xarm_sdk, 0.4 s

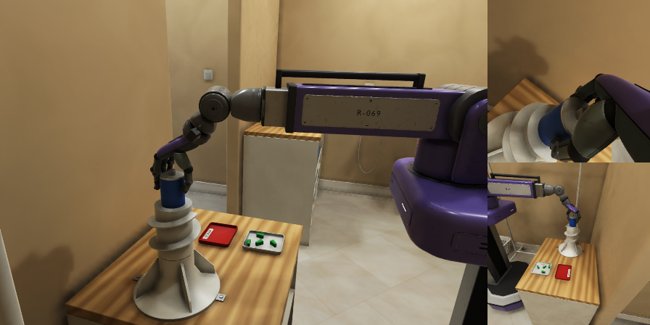R 660 118 303, 0 0 -100, 100 -1 0, 55, tips 16 15 122, 21 86 123, 4 83 123, -12 79 120, -28 83 106. Camera 304 723 584, 27 -91 -30, -96 -29 2
arm.set_servo_cartesian([660.3, 118.3, 303.0, -179.9, 0.0, 89.7])
arm.set_gripper_position(499)
arm.move_thumb(15.6, 15.0, 121.9)
arm.move_index(20.9, 85.8, 123.1)
arm.move_middle(4.1, 83.4, 122.8)
arm.move_ring(-12.3, 78.7, 119.7)
arm.move_little(-27.8, 82.7, 106.1)

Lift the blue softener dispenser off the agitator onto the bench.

arm.set_servo_cartesian([660.4, 117.5, 305.4, -179.9, 0.0, 89.7])
arm.set_gripper_position(319)
arm.move_thumb(20.9, 63.7, 100.2)
arm.move_index(20.1, 56.9, 120.9)
arm.move_middle(4.7, 64.8, 118.6)
arm.move_ring(-12.3, 80.7, 119.7)
arm.move_little(-27.8, 81.5, 106.6)
